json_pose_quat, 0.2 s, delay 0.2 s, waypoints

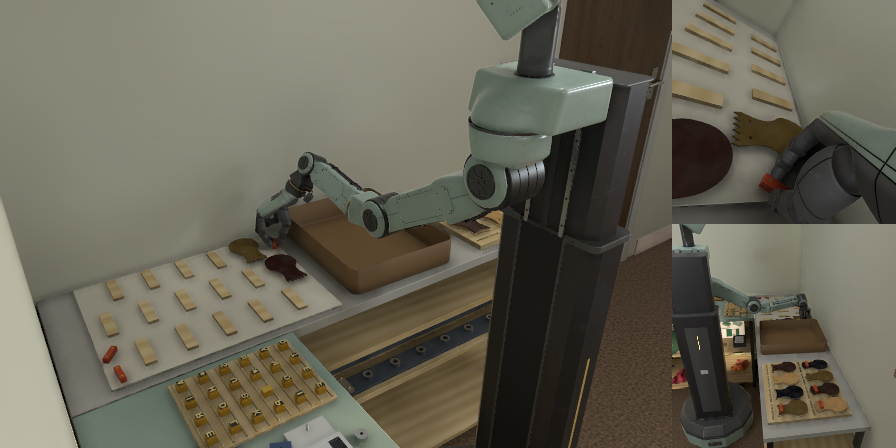R 210 -735 34, 0 0 -100, 85 -53 0, 8, tips 20 42 148, 30 70 150, 8 70 149, -13 50 69. Base. Camera 885 686 879, -48 -75 -45, -84 54 -2
{"arm": {"position": [0.210, -0.735, 0.034], "rotation": [0.000, 0.875, 0.485, 0.000], "gripper": 0.008, "thumb": [0.020, 0.042, 0.148], "index": [0.030, 0.070, 0.150], "middle": [0.008, 0.070, 0.149], "ring": [-0.013, 0.050, 0.069]}, "base": [0.000, 0.000, 0.000]}

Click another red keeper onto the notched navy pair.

{"arm": {"position": [0.195, -0.730, 0.105], "rotation": [-0.001, 0.873, 0.488, -0.002], "gripper": 0.000, "thumb": [0.022, 0.061, 0.141], "index": [0.029, 0.060, 0.146], "middle": [0.007, 0.061, 0.145]}, "base": [-0.001, 0.000, -0.001]}
